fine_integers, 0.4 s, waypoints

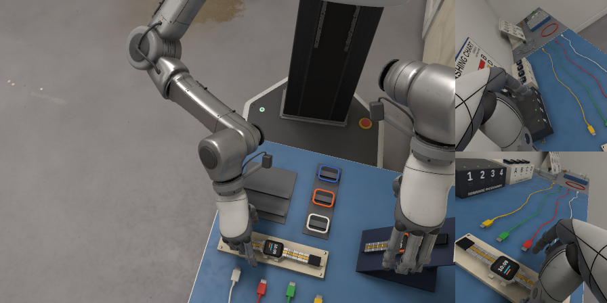R 638 -138 45, 4 35 -94, 100 5 6, 58, tips 10 -1 134, 16 100 135, 7 47 80, -11 43 71. L 691 79 371, 0 0 -100, -100 0 0, 104, tips 9 10 133, 25 -112 135, 6 -113 135, -11 -113 131. Camera 1021 -121 1155, -47 -9 -88, -17 99 -1
63795,-13772,4503,-19812,-21130,-4207,5821,1012,-94,13430,1637,10033,13542,688,4662,7991,-1064,4346,7112,69067,7948,37123,22215,-22204,-52,10370,877,990,13310,2488,-11246,13485,648,-11257,13531,-1135,-11323,13129

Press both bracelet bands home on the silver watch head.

63937,-12471,4538,-15189,-26902,-3017,3613,1319,1450,12703,1644,8461,12583,686,4663,8002,-1063,4355,7102,69079,7967,37113,22214,-22204,-37,10370,877,990,13310,2488,-11246,13485,648,-11257,13531,-1135,-11323,13129
